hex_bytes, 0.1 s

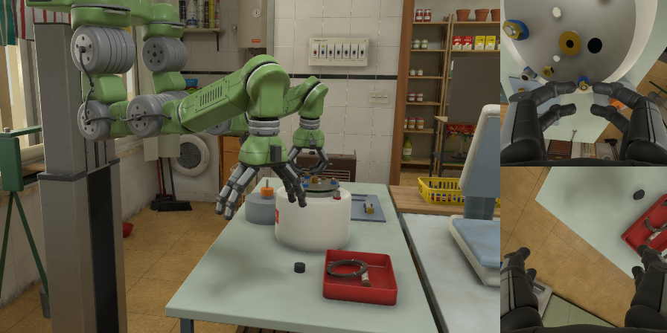R 28 274 870, 0 100 1, 87 0 50, 126, tips 19 -85 140, 18 85 140, -18 85 140, -18 -85 140. L 175 315 1359, -1 98 19, -100 -1 -1, 20, tips 19 19 130, 18 -18 131, -18 -18 130, -18 18 130. Base. Camera 503, 0 21 98, 100 -1 0

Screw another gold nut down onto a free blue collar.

800800800800800800000800800800800800800800800800800800800800800800800800800D62800800800800800800800800800800800800800800800
